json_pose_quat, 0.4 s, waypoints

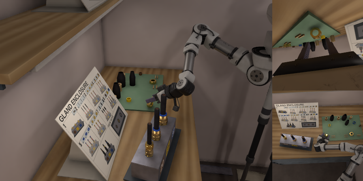R 748 87 65, 75 -33 -58, 41 91 0, 52. Base. Camera 563 1127 708, 22 -84 -49, -97 -24 -1
{"arm": {"position": [0.748, 0.087, 0.065], "rotation": [0.451, 0.186, 0.868, -0.095], "gripper": 0.052}, "base": [0.000, 0.000, 0.000]}

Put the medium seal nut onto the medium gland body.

{"arm": {"position": [0.747, 0.086, 0.028], "rotation": [0.450, 0.187, 0.868, -0.095]}}
